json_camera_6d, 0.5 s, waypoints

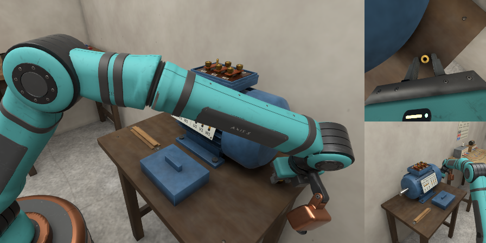R 296 173 616, -1 54 84, 100 -4 4, 32. Base. Camera 489, -1 -86 -52
{"arm": {"position": [0.296, 0.173, 0.616], "rotation": [-0.059, -0.838, 0.542, 0.998, -0.042, 0.043], "gripper": 0.032}, "base": [0.000, 0.000, 0.000]}

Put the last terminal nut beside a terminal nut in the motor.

{"arm": {"position": [0.296, 0.160, 0.607], "rotation": [-0.058, -0.838, 0.542, 0.998, -0.042, 0.043], "gripper": 0.000}, "base": [0.000, 0.000, 0.000]}
